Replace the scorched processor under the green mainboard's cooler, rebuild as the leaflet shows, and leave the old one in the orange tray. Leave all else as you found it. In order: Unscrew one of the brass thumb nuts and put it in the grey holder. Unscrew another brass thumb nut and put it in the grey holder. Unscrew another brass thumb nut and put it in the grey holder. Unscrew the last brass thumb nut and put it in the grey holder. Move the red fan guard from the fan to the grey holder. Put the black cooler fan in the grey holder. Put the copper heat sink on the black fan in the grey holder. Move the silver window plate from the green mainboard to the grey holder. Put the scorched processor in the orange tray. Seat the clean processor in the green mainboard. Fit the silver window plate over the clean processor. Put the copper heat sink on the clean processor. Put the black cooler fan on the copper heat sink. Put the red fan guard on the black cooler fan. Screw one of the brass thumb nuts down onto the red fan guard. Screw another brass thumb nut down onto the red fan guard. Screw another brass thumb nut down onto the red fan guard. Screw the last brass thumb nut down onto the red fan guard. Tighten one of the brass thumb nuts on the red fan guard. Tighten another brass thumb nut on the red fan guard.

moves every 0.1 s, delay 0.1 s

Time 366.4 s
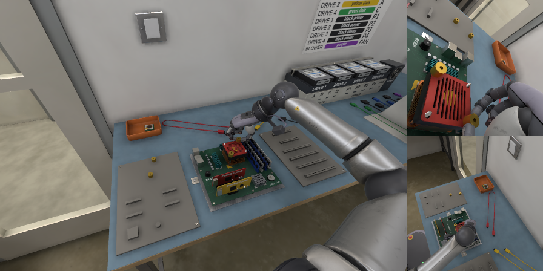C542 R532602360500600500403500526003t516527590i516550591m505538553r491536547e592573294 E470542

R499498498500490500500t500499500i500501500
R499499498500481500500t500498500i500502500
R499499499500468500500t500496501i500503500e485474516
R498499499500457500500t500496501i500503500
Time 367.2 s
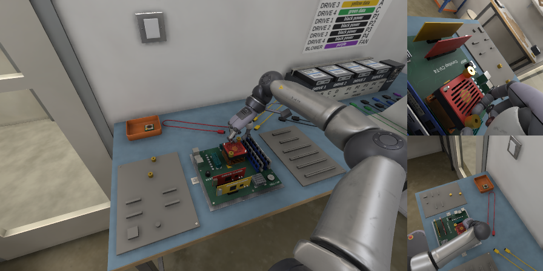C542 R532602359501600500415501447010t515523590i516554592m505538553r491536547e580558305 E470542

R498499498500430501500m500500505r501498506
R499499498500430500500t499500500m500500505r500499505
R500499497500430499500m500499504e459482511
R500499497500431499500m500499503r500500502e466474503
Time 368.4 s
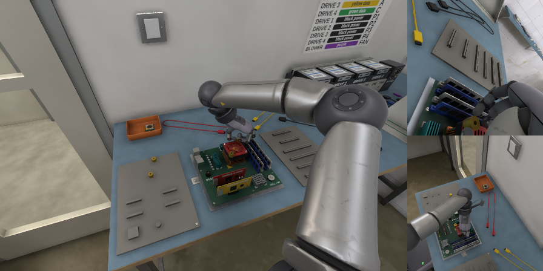C542 R533602358500600500600500499010t514523590i515556592m505536562r492534555e559539309 E470542

R500499500500431500500
R499500500500431500500e560542477
R497500500500432500500e562576481
R497500501500433500500e553599483
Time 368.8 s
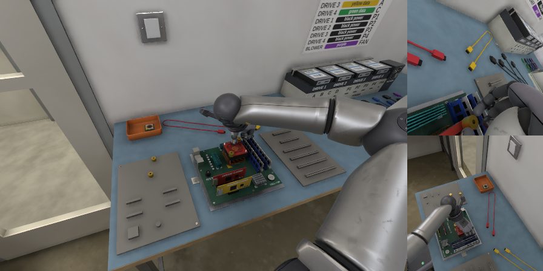C542 R533602359500600499566501575010t514523590i515556592m505536562r492534555e577544300 E470542

R499499502501433500500
R503499502501434500500e525571475
R502499501501439500500
R501500500501447500500
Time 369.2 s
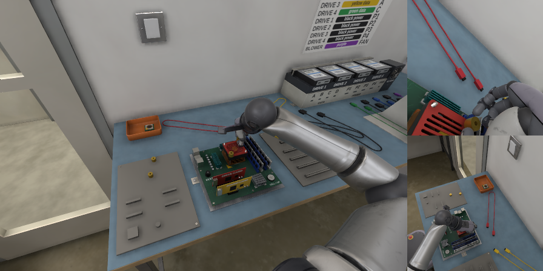C542 R532602359500600499489501599010t514523590i515556592m505536562r492534555e592575293 E470542

R500499501501459500500
R499499500501471500500
R499499500501484500500
hold
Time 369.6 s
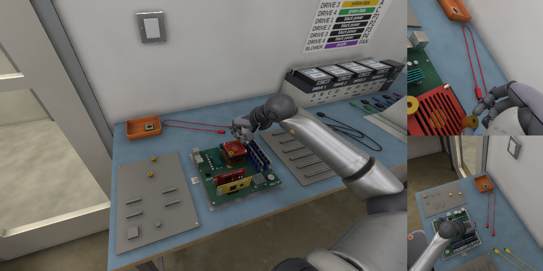C542 R532601360500600500445500583010t514523590i515556592m505536562r492534555e594582290 E470542

R499500499500498500500
hold
hold
R500500500t500503500i500496500
Rt500505500i500495500
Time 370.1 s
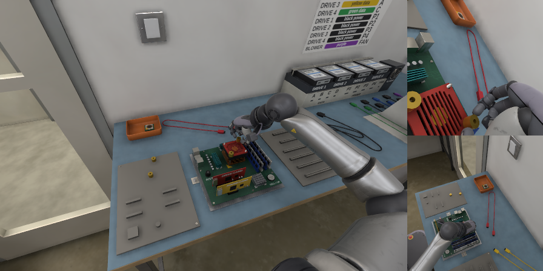C542 R532602359500600500442500581010t514523590i515556592m505536562r492534555e594582289 E470542

R499500500500501499500i500495500
Rt500501500i500495500
Rt500497500i501495500
R499500500500502500500t500498499i500499499
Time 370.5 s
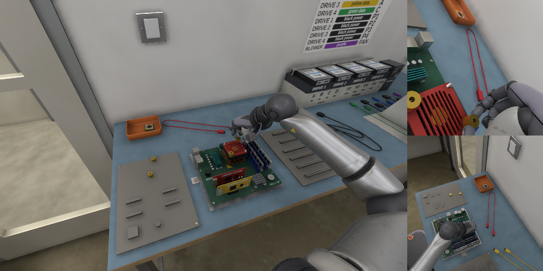C542 R532602360500600500442500582005t514526591i515550592m505536562r492534555e594582290 E470542

R500500499500509500500t501503498i501496497m500500499r500500499
R500500498500518500500t501508497i501493495m500500497r500500498
R500499498500531500500t501509496i502491495r500500497
R500499498500543500500t501507497m500500497
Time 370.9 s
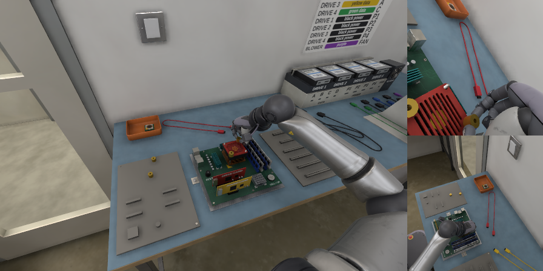C542 R532602359500600500454500589003t515527589i515549591m505537560r492534554e594582289 E470542

R500499498500554500500t501508497i502490495m500500497r500500498
R499499498500563500500r500500498
R499499498500568499500m500500497r500500498
R499500498501569499500r500500498
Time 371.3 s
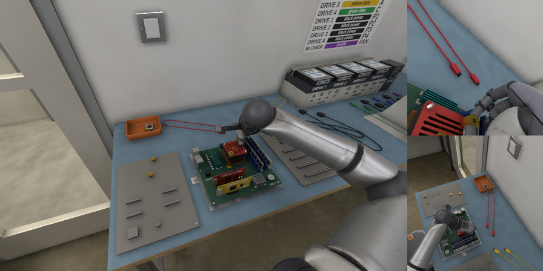C542 R532602359500600499520501598003t514527590i516549591m505537557r492534551e592573294 E470542

R499500498501570499500e458451532
R498500498501569499500i501491495m500500498r500501498e451454529
R497500498500569499500e444450523
R498500498500569499500e438447516
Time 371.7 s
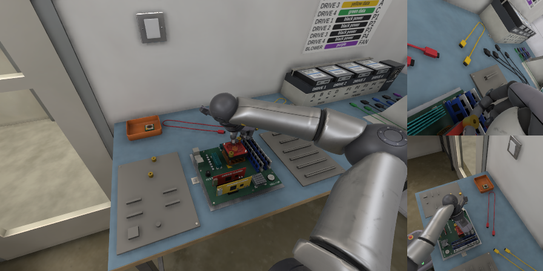C542 R533602359500600500587500550003t514526590i516548591m505537555r492534549e578555305 E470542

R498500498500570499500m500501499r500501499e435451510
R498500499500571499500e436463507
R498499500501570500500
R498499501501570500500e468504512
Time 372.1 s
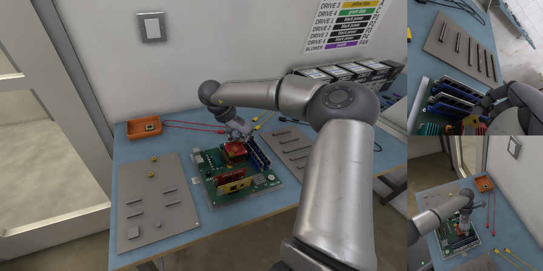C542 R533602358501600499594499467004t514526590i516548591m505537553r492535548e557538310 E470542

R498499501501569500500
R498499501501569500500
R499500501501569500500
R499500501500570500500
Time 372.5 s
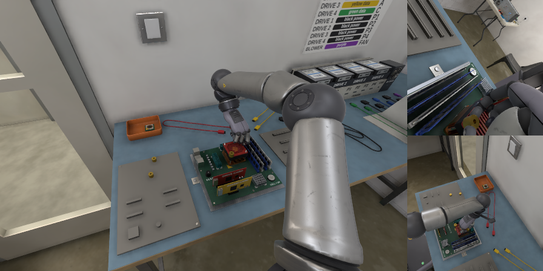C542 R532602358501600500537500407004t514527590i516549591m505538553r492535548e548541314 E470542

R500500502500570501500e534515497
R500500502500570501500e551520490
R501500501501569501500e564524482
R502500501501570500500t503509496m500500499r500501499
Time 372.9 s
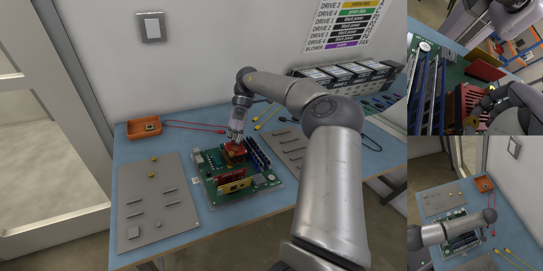C542 R531602359501600500454500411004t514527590i516549591m505538553r492535548e558546313 E470542

R502500501500570500500e565527466
R502500500500569501500e562540464
R501499500501562502500e553556468
R501498500501553502500
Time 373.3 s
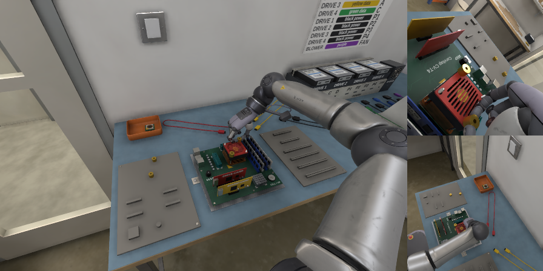C542 R532602359502600499403502476004t514527590i516549591m505538552r492536547e581555303 E470542

R501497499501540501500
R500496499501528501500
R500496499502515501500
R500496499502507501500
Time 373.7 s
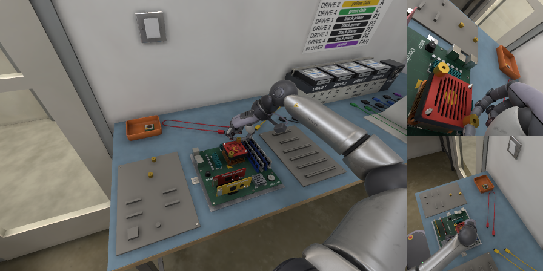C542 R532602359500600499403501522003t515527590i516549592m505538552r492536547e591570295 E470542

R499496499501502500500
hold
hold
R500498498t501506497i501492496
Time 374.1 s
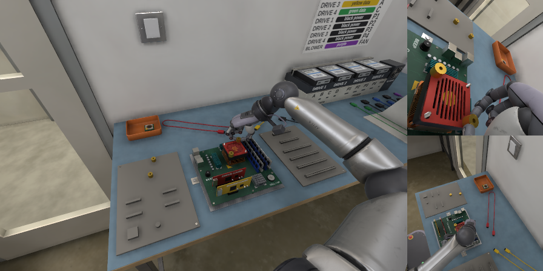C542 R532602360500600499403500526003t515527590i516549592m505538552r492536547e591572294 E470542

R500498498501498500500t500502499i500497499
R499499498500491500500t500499500i500501500
R499499498500481500500t500498500i500502500
R499499499500468500500t500496500i500503499e485475516
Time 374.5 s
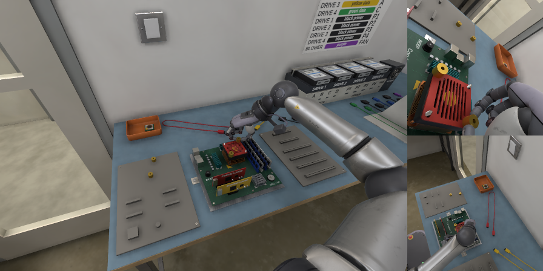C542 R532602360500600500402500520005t515526590i516550593m505538552r492536547e591572294 E470542

R499499499500457500500t500495501i500504499
R498500499500446500500t500498500
R498500498500438500500i500502500
R497499498500433500500i499502500m500499504r500499504
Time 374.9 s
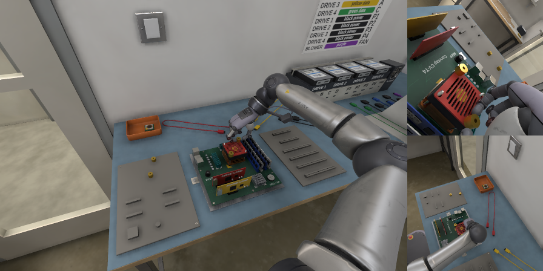C542 R532602359501600500406501466011t515522591i516555592m505538552r492536547e584562302 E470542

R497499498500431500500m500500505r500497505
R498499498500430501500m500500505r500498506
R499500497500430500500i499500500m500500505r500499505
R500500497500430500500m500500505e459481511
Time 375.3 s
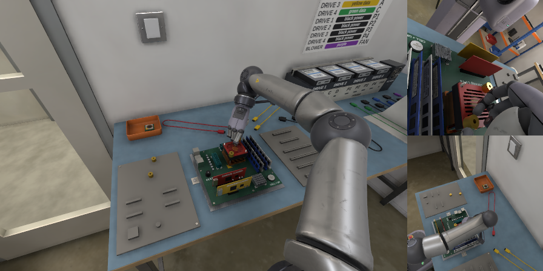C542 R531602359500600500464500407011t515523590i515556592m505537558r492534552e566554313 E470542

R500499498500430499500m500500504r500500502e465473503
R501497498500431499500m500500502e472466495
R502498498500431500500
R503499498499431500500
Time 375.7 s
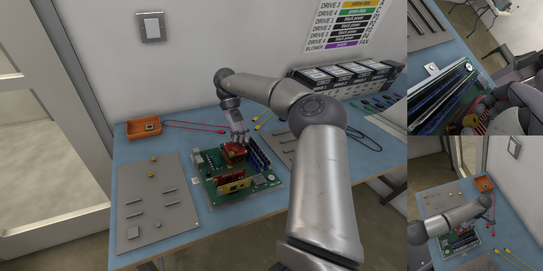C542 R531602358500600500547500412011t515523590i514556592m505537562r492534555e553547315 E470542

R503499499499431500500
R502498499500431500500e522484483
R501498500500431500500
R500498500500431500500
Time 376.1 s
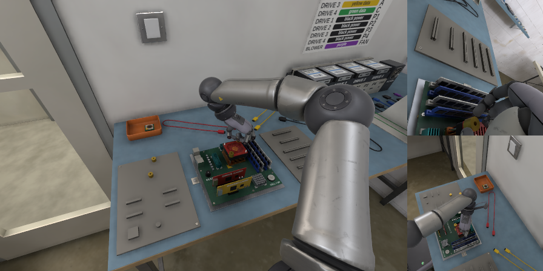C542 R533602358500600500597500477011t515523590i514556592m505537562r492534555e556540310 E470542

R500499500500431500500
R500499500500431500500
R499500500500431500500e562542476
R498500500500431500500e563577480
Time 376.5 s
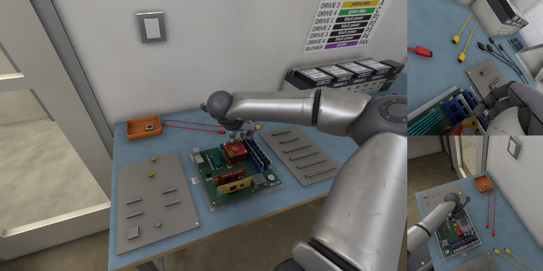C542 R533602359500600499581500559011t515523590i514556592m505537562r492534555e571540302 E470542

R497500501500432500500e554599482
R499499501501433500500
R502499501501434500500e525571476
R501499501501439500500
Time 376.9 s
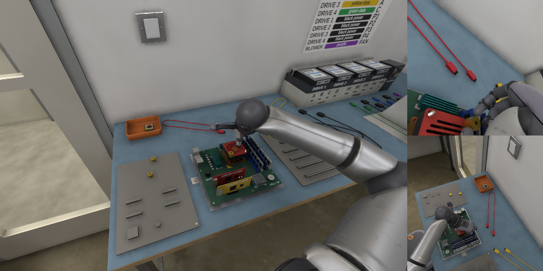C542 R532602359500600499509501600011t515523590i514556592m505537562r492534555e590569295 E470542

R502500501501447499500
R500499501501460500500
R499499500501471500500
R499499500500484500500
